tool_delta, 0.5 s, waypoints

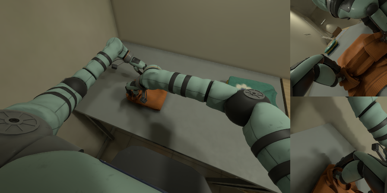R -76 541 343, 0 100 0, -88 0 47, 0, tips 13 36 103, 18 47 105, 5 45 104. L -25 541 471, 26 96 -8, -91 27 30, 0, tips 15 -37 103, 19 -50 106, 5 -42 103. Base. Head 22 53. Camera 589, -3 85 53, 100 3 0

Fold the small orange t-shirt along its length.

R500491460499500498500t505532480i497477488m499492496 L502479464497501498500t503469480i497528486m500508495 B500500500
